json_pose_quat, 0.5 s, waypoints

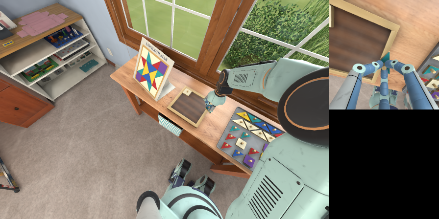R 452 215 84, 0 -2 -100, -17 -99 2, 7, tips 0 -11 146, 9 5 146, -11 7 146. Base. Camera 33 247 689, 35 27 -90, 60 -80 0
{"arm": {"position": [0.452, 0.215, 0.084], "rotation": [0.008, 0.996, -0.083, -0.001], "gripper": 0.007, "thumb": [0.000, -0.011, 0.146], "index": [0.009, 0.005, 0.146], "middle": [-0.011, 0.007, 0.146]}, "base": [0.000, 0.000, 0.000]}

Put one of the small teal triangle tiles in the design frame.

{"arm": {"position": [0.490, 0.336, 0.075], "rotation": [0.005, 0.996, 0.092, 0.001], "gripper": 0.000, "thumb": [0.000, -0.005, 0.143], "index": [0.001, 0.000, 0.141], "middle": [-0.003, 0.001, 0.142]}}
